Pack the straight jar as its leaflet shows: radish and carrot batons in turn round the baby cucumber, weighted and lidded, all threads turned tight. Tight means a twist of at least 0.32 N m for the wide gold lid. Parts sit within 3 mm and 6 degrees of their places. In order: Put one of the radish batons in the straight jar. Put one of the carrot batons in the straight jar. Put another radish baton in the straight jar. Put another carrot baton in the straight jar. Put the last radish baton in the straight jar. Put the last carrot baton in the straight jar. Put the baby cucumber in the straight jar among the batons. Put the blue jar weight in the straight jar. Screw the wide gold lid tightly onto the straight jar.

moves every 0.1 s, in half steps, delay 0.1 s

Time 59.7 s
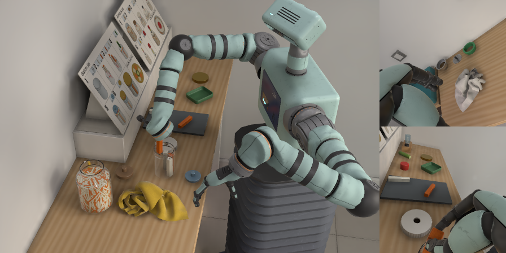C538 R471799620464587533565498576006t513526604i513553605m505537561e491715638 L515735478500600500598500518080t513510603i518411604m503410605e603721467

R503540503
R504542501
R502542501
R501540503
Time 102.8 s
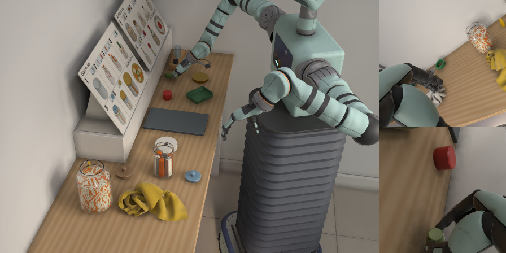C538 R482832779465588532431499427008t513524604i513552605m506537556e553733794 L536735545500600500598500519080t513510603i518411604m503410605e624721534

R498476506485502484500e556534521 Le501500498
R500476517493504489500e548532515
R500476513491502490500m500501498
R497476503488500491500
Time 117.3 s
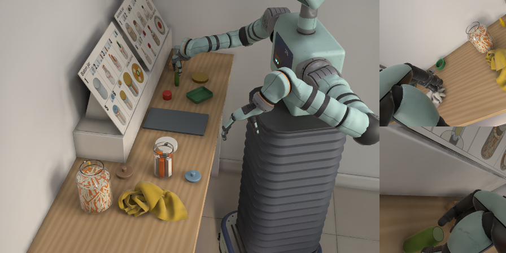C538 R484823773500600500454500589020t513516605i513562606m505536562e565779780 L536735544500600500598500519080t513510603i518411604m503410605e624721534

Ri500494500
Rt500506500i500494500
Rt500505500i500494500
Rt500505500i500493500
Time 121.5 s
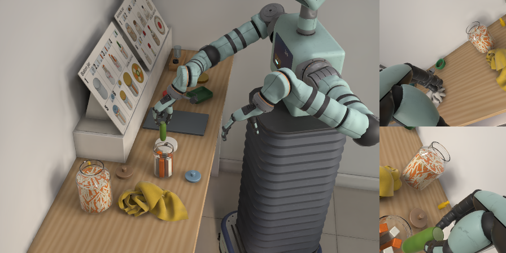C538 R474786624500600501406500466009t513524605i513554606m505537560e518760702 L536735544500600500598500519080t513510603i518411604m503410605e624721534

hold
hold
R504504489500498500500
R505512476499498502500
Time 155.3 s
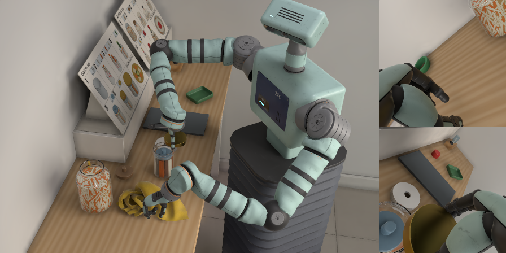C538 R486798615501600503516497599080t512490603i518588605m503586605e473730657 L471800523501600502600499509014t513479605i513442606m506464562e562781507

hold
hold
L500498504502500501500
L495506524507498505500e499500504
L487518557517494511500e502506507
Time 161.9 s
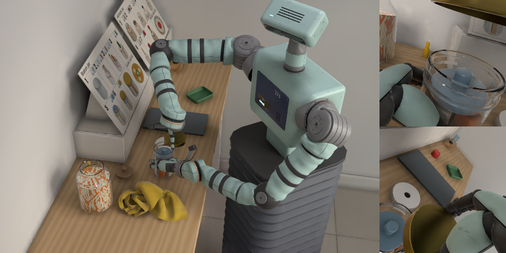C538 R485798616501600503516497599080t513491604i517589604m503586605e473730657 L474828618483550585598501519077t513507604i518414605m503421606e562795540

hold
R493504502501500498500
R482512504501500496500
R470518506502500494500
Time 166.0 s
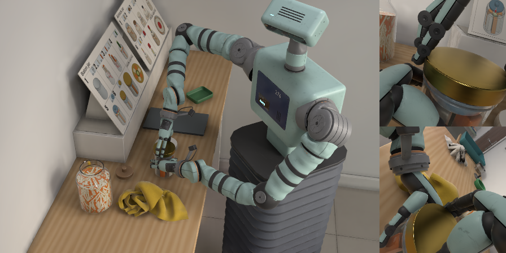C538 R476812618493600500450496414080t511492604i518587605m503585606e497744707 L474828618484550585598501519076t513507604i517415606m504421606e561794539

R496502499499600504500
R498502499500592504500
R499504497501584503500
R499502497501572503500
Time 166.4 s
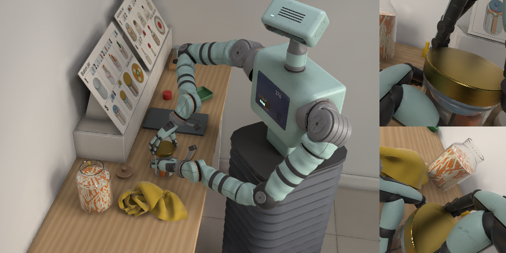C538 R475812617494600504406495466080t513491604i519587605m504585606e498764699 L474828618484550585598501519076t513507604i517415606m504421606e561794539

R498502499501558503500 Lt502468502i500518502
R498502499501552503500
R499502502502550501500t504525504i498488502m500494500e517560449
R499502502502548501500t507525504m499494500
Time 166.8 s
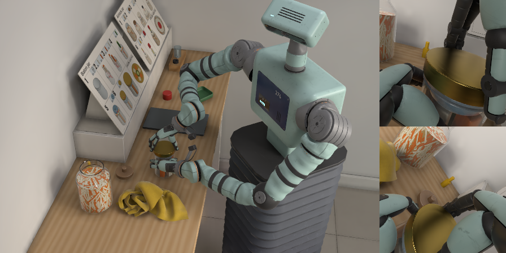C538 R475812617496600506400495506080t508491603i520587605m505585606e501778688 L474828618484550585598500518076t512507604i518415606m504421606e561794539

R499502497501546503500e562592431
R500500496501546503500t510525504i496488502e631634395
R501502503502546501500e654622371
R505506508503542499500 L505498498500498500500
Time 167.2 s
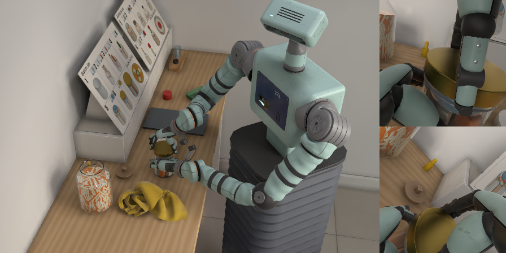C538 R474812617498600507407495537079t511492604i520584606m504584606e523801667 L474828618484550585598500518075t512507604i518416606m504422606e561794539

R506506507504534501500
R503506503504522501500t509524504i495491502m500493501 L501498498t505468502m499511499
R503504503502510501500
hold
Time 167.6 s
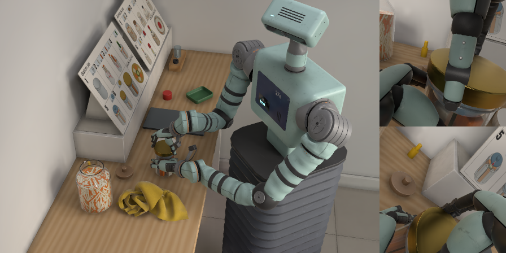C538 R475812617499600508414495550080t511492604i519585606m504585606e532805657 L475828618485550586599500517074t512507604i518418606m504422606e560794539

hold
R500504504500514500500t509523503i495489502m499492500
R500506504500524500500
R501506503502528501500
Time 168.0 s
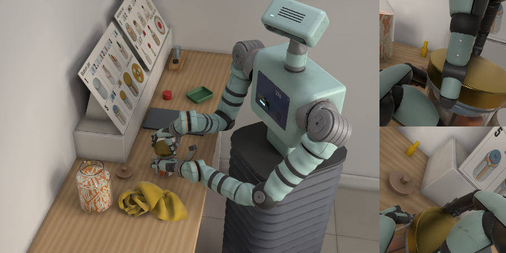C538 R475812617500600508417496556080t512493604i518586605m504586606e534805652 L475828618485550586599500517074t512507604i518418606m504422606e560793538

R501504503501526503500 Lt506468503i498514502
R501504503501518503500
Rt511521503m499490501 Lm500509499
hold
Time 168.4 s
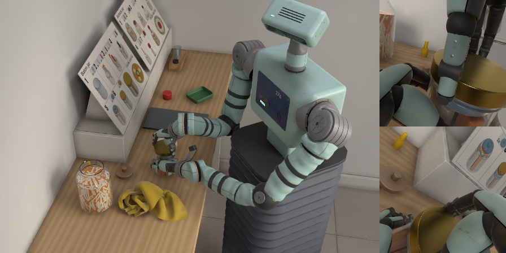C538 R475812617500600509423495564079t511494605i518587605m504587605e537805647 L475828617485550586599500517073t512507604i518420607m503423606e560794538

hold
Rt506510502i498494501m499495500 Lt503484503i499506501m500504500
Rt500501500i500501500m500500499 Lt499500500i500499500m499500500
Rt500499500m500501500 Lt500501500m500499500
R502502501500504500500t500499500i500501500m500502501 Lt500501499i500498499m500498500
Rt500499500i500501500m500502501 Lt500502499i500497499m500497500
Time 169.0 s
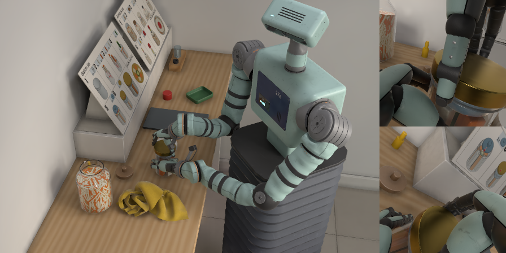C538 R475813617500600509424494565080t511492604i518589604m504588605e537805647 L475828617484550585598500518078t512511603i518419607m503422606e561794539

Rt500499499i500502499m500502499 Lt500502499i500496499m500497500
Rt501491496i499511494m500507496 Lt500508495i500486494m500488498
Rt502489494i499512493 Li500485493m500484496
Rt502493496i499512492 Lt501505497i500490495
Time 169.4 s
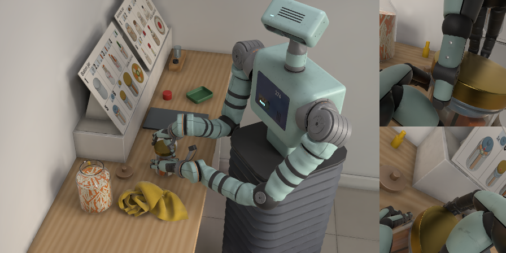C538 R475813617500600509425495566080t511487602i518593602m504593603e537805647 L474828617484550585598500519080t512516601i518412605m503414606e561794539

Rt500499499i500504497 Lt501500500
Rt501501501i501500500m499500500
R502496501 Li500497498m501499499
Ri500500499
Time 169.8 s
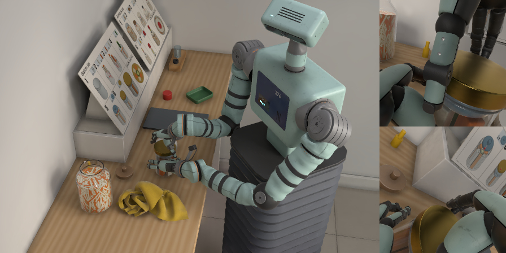C538 R475813618500600509425495566080t512483600i518597601m504596602e537805647 L474828618484550585598500519080t513517599i517408603m503404603e561794539

Ri500501499 Lt502500500
Ri500501499 Lt499500500i500497498
Lt499500500i501496498
Ri500503498 Lt499500500
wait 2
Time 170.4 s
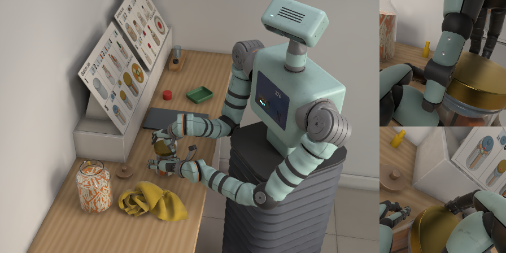C538 R475813618500600508425495566080t513483600i518594602m503596602e537805647 L474828617484550585598500519080t513517600i518408603m504404602e561794539

Li500497498
Li500497498
Li500497498
R503490499500498500500t500497498i500507496m500503498 L502494494t499504499i500491495m500497498
R503480499500492500500t499497498 L504488484
R502468501500484500500t500498498i500506496 L509480471t499503498i500492495
R502454501500478500500i500505497 L512474457t501501499
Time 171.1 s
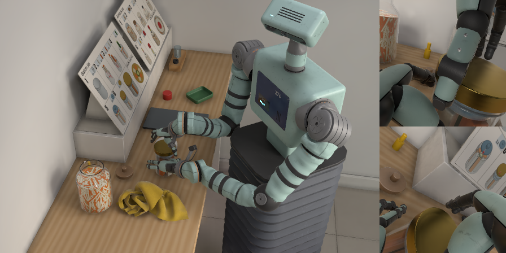C538 R474809618500600508421495561080t513480598i517597601m503599600e537805646 L475826614484550585598500519080t512520599i518403601m504401600e562794536

R503442499500474500500 L512466449i500496497
R503436497500470500500 L513464443
R504436500502470501500 L513464443
R504440501502472501500 L511466447
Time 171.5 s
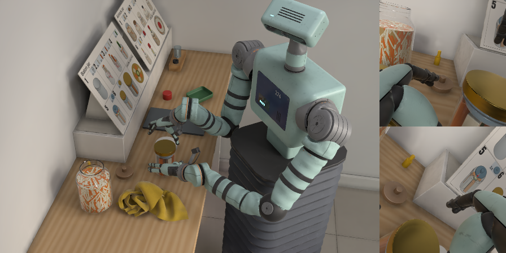C538 R475796617498600508409495542080t513480598i517598600m503599600e536804642 L477819602484550585598500519080t513520598i518402600m504401600e565793523

R502450501500476500500 L510472455
R502464501500482500500 L507478469
R501476503500490500500 L504486482
R501488503500496500500 L505492493
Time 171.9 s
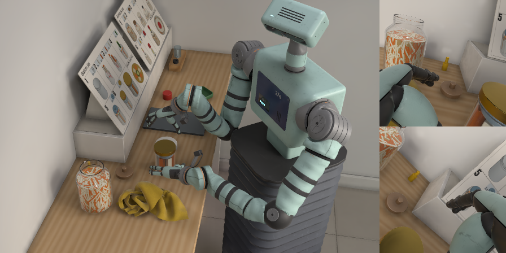C538 R475788618497600508404495528080t513480598i517598600m503599600e535803636 L479814594484550585598500519080t513520598i518402600m504401600e567790515

R502496501
hold
hold
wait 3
R500498500
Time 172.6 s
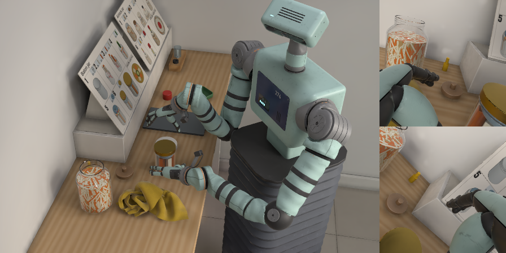C538 R475788617497600508404495528080t513480598i517598600m503599600e535803636 L479814594484550585598500519080t513520598i518402600m504401600e567790515

hold
hold
hold
hold
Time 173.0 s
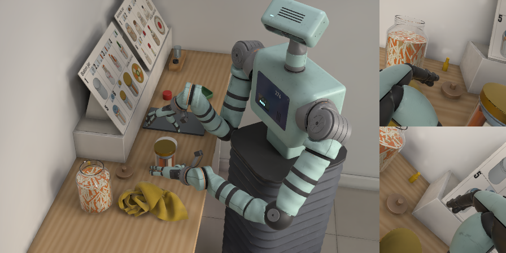C538 R474788617497600508404495528080t513480598i517599600m503599600e535803636 L479814594484550585598500519080t513520598i518402600m504401600e567790515

hold
hold
hold
hold
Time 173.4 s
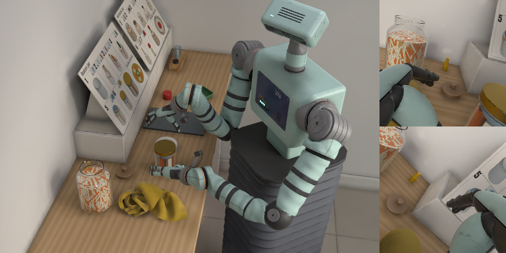C538 R474788617497600508404495528080t513480598i517599600m503599600e535803636 L479814594484550585598500519080t513520598i518402600m504401600e567790515

done
